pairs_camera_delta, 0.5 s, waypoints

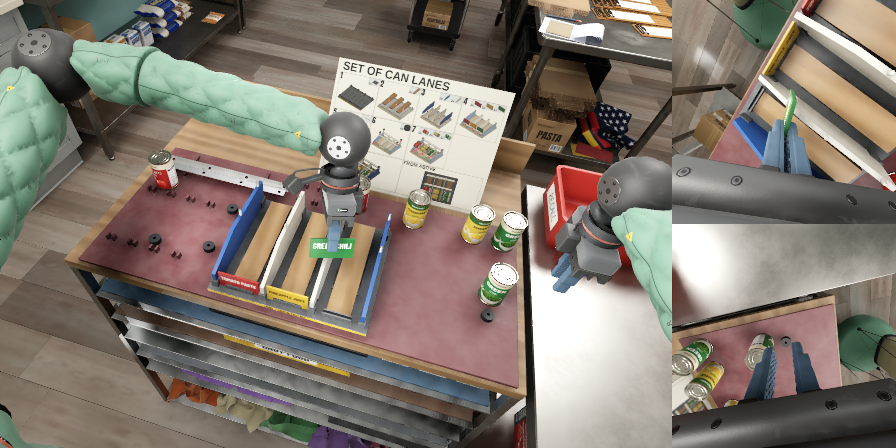R 380 93 702, -7 66 75, -27 71 -65, 20. L -7 37 790, -10 84 53, -12 -54 84, 3. Camera 756, 7 -66 -75

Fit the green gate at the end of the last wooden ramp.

R: position x=+0 y=+0 z=+1 | L: position x=+16 y=+74 z=-35 rotation rx=-7.1 ry=+12.5 rz=+16.3 grip=-3
